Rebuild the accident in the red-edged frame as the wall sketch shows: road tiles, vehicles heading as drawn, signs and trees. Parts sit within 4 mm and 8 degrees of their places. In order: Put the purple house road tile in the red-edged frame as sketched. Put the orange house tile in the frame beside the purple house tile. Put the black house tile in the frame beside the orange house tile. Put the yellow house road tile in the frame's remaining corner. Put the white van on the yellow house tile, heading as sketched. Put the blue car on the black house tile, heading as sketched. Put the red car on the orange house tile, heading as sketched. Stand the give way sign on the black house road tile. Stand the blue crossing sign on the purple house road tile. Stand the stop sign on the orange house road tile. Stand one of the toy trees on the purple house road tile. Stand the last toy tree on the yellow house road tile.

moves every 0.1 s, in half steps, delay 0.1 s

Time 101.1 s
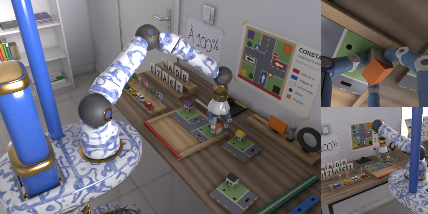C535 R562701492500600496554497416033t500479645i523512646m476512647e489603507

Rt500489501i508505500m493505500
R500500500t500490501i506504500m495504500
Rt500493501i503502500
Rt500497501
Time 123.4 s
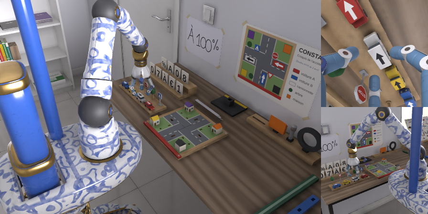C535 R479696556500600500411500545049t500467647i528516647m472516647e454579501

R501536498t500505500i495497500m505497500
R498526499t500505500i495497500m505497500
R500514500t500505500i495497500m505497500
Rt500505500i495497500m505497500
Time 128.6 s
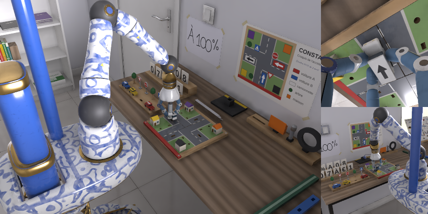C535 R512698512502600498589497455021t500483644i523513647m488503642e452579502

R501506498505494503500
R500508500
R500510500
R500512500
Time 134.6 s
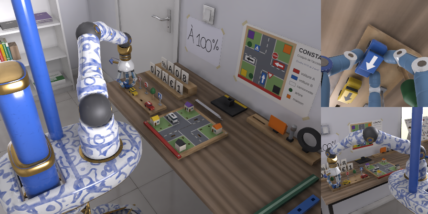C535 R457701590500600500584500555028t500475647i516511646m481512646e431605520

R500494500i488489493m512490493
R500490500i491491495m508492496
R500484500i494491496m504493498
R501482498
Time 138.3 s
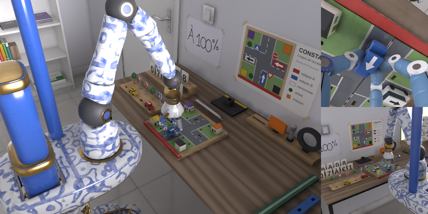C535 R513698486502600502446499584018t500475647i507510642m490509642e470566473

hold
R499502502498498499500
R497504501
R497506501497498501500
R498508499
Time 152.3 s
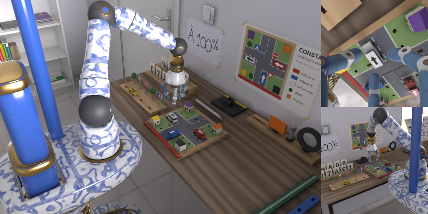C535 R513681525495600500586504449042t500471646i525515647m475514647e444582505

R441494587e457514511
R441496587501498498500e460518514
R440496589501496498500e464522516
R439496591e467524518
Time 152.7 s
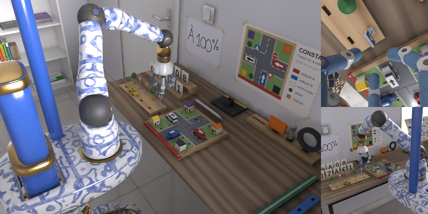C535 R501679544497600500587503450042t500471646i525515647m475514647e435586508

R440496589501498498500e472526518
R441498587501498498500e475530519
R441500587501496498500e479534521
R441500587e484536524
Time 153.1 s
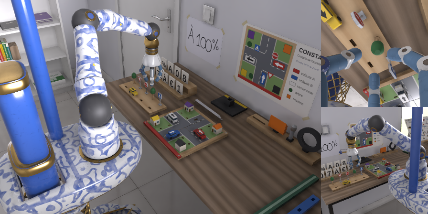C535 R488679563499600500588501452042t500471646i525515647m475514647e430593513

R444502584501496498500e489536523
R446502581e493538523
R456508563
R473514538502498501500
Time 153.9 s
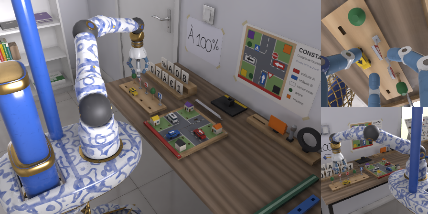C535 R474681584500600500589500455042t500471646i525515647m475514647e428602519

R502512501t500503500i497498500m503499500
R502526501t500504500i496497500m504498500
R502532501t500504500i496497500m504498500
R501530498t500504500i496498500m504498500
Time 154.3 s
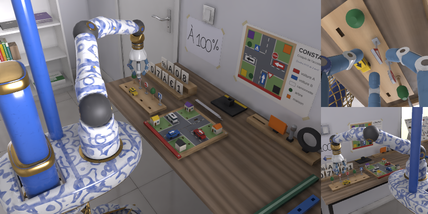C535 R474686584500600500589500455035t500474646i522512647m478513647e429604520

R501522498t500504500i496498500m504498500
R500514500t500504500i496498500m504498500
R500508500t500504500i496498500m504498500
Rt500504500i496498500m504498500
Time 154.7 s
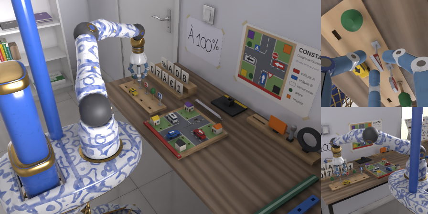C535 R475689584500600500589500455025t500479646i518510647m482510647e429605520

Rt500504500i496498500m504497500
Rt500504500i495497500m504497500
Rt500504500i495497500m505497500
Rt500504500i495497500m505498500
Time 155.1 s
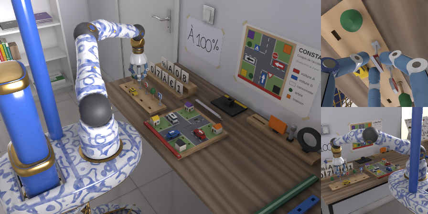C535 R475689584500600500589500455014t500484646i513507647m487507647e428605520

Rt500504501i495497500m505498500
Rt500504501i495497500m505497500
Rt500505500i499500499m501500499
R500498500t500506499m500500499
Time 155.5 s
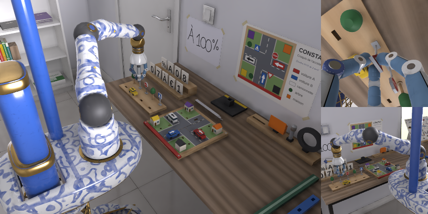C535 R475689584500600500589500455007t500488648i511506648m490505647e428605520

R500494500
R500488500t500504498i490493496m508496497
R500482500t500507495i484489491m514493493
R500482500t500511493i479487487m518490489
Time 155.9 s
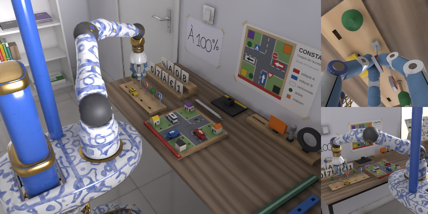C535 R475687584500600500589500455003t500491646i510506647m492503646e429604520

R500488500t500512493m516494491
Rm515496492
Ri483488488m515497492
hold
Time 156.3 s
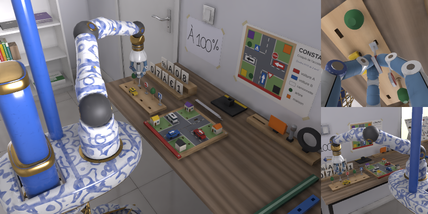C535 R475686584500600500589500455001t500492646i509506647m493501645e429604520

R499492497500498500500
R500474496500492500500
R501458480501478498500e491474482
R500458449501454498500i483487488m516498492
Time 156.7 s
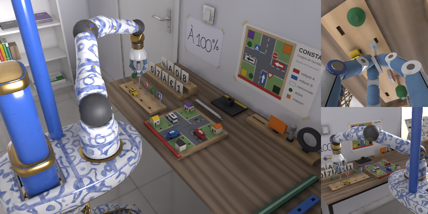C535 R475681583500600500592500461001t500492646i509506647m493501645e428601518

R498464420501436498500
R503474406499428497500
R504482402499426497500
R506488403501426498500
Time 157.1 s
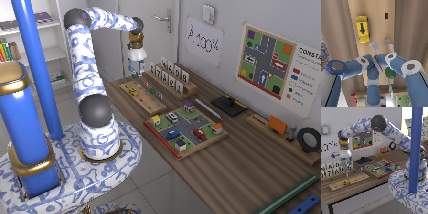C535 R475675565501600502600499510001t500492646i509506647m493501645e426584504

R510490401500428500500t501511494i483486488m516499492e514434429
R516492401498428499500
R521494404499428497500
R526494404501426498500
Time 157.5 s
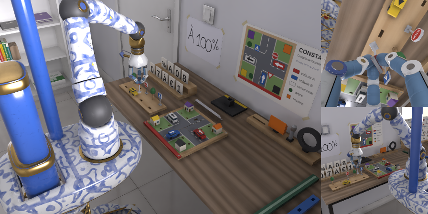C535 R478674544500600504581497558001t500492646i510506647m494502645e431571488

R530494404500426500500
R537496409498428499500t501510494i483485487m516500492
R543498410498426499500
R548500412500428500500
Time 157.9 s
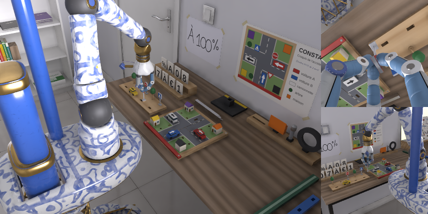C535 R485673525498600504540497592001t500492646i510505647m494502645e442562473

R554500415500428500500
R559502417500426500500t501510494m515501492
R561504423500426500500e522496486
R567504425500428500500
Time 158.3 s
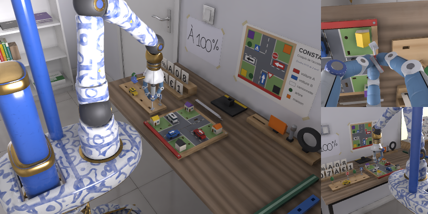C535 R496673508495600504488495599001t500492646i510505647m494502645e450560465

R571506430498428499500t500512494i481490488m514493491
R575508432498428499500
R576510434498428499500
R578512439498428499500
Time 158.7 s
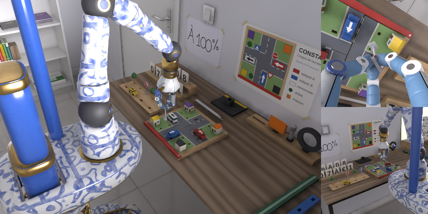C535 R511675493493600502440494580001t500492646i509506647m493501645e456562469

R575520445497428501500
R567530452497430501500e554524541
R550538464500442500500e546524533
R526542482501464498500i482488488m515494491
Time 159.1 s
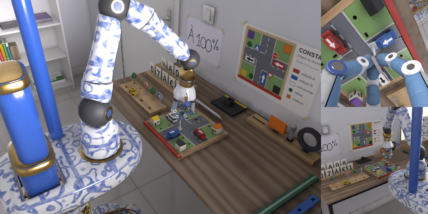C535 R524681483492600497410494543001t500492646i509506647m493501645e467567476

R508536493499484497500
R498518499
hold
hold
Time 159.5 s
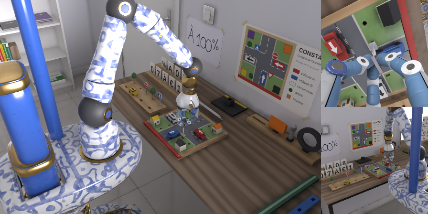C535 R525686482493600496407495536001t500492646i509506647m493501645e470568479

Ri483487488
R500500500
R501502498500502500500
R499506497
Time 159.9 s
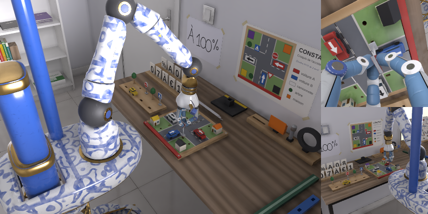C535 R525686482493600496407495537001t500492646i509506647m493501645e470568479

R498508499500502500500
R500508500
R500510500
R500510500
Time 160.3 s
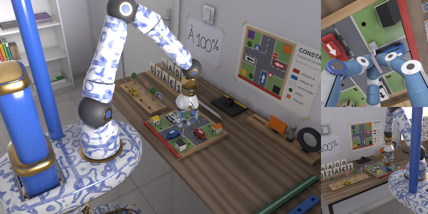C535 R525688482493600496408495538001t500492646i509506647m493501645e471569480

R500508500
R500504500
hold
hold
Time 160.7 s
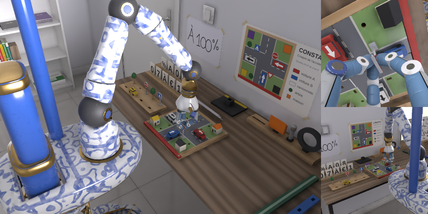C535 R525689482493600496408495538001t500492646i509506647m493501645e471570480

R500502500t500507496i490493494m508497495
Rt500501500i499499500m501500500
Rt500499500i501500500m499500500
Rt500498500i501500500m499501500
Rt500498499i501501499m498501499
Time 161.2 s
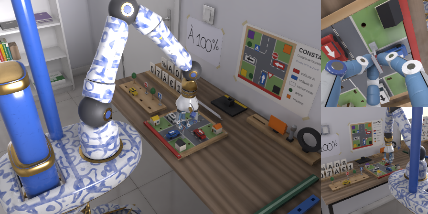C535 R525689482493600496408495538005t500490646i511507648m492502646e471570480

Rt500498499i502501499
Rt500492500i506504499m492506501
Rt500492500i506503499m492507501
Rt500494501i504502500
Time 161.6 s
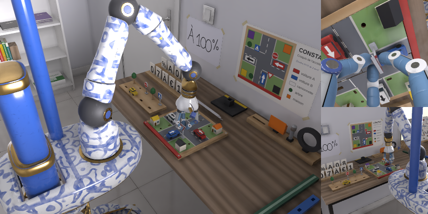C535 R525689482493600496408495538017t500483646i516509647m486506646e471570480

Rm497504501
R500492500t500495501i503502500m496504501
R500472500t500490500i508504500m491506501
R494458513500508500500
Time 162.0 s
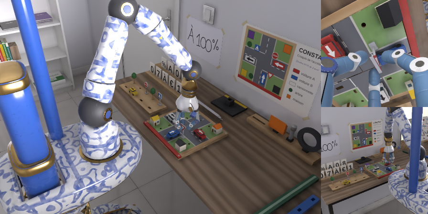C535 R525687482493600496408495538029t500477647i520511647m481511647e470569479

R480460546500524500500
R469472578501538498500e459494512
R462482593502546496500i501501500e458498522
R460490594502550496500e463502527
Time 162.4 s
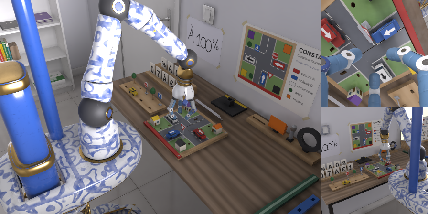C535 R519680496494600498419496559042t500471646i525514647m475515647e462567480

R461494596501552498500e466508530
R460498598501552498500e466514535
R461498596502550496500e462516537
R459498596502550496500e461518541
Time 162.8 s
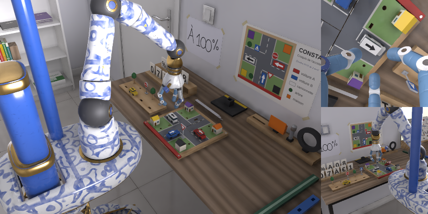C535 R511680516497600500446498584042t500471646i525514647m475515647e454569487

R460500598501552498500e461524545
R462502595501550498500e462528546
R463504591501548498500e462532546
R467506578501542498500
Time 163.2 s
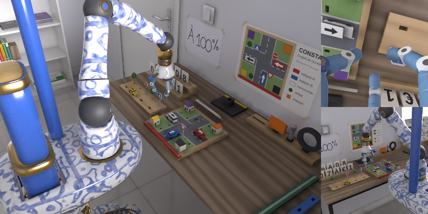C535 R503680536499600500480500598042t500471646i525515647m475515647e446575497

R480512552501528498500
R489514528501516498500
R495508511
R499502502
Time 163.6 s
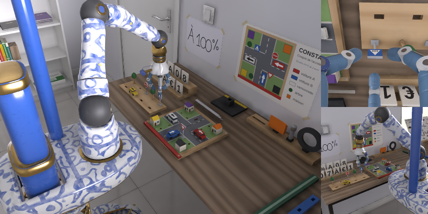C535 R500682544500600500494500600042t500471646i525515647m475515647e443579502

hold
hold
R502514501t500504500i496497500m504497500
R503526499499500502500i495497500m505497500
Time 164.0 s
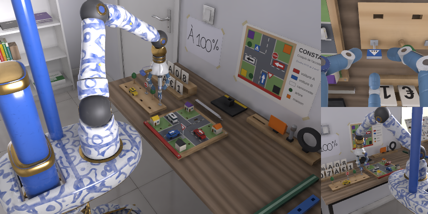C535 R500683544500600500494500600041t500472646i525514647m475514647e443580503

R503532499t500505500i495497500m505497500
R501530498t500505500i495497500m505497500
R498522499t500504500i495497500m505497500
R500514500t500504500i495497500m505497500
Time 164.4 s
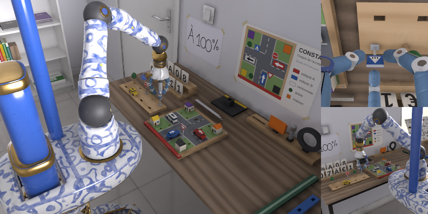C535 R501689544499600500494500600027t500478646i518510647m481510647e445582505

R500508500t500505500i495497499m505497499
Ri495497499m505497499
Rt500505500i495497500m505497500
Rt500505500i496498500m504498500
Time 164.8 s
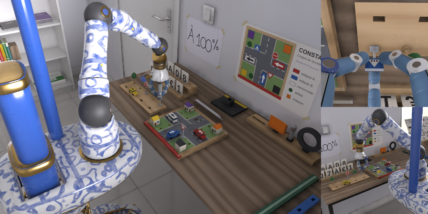C535 R501690544499600500494500600015t500483646i513507646m487507646e445582506

Rt500505500i496498500m504498500
Rt500505500i495498500m505498500
Rt500505500i495498500m501500500
Rt500505500i500500499
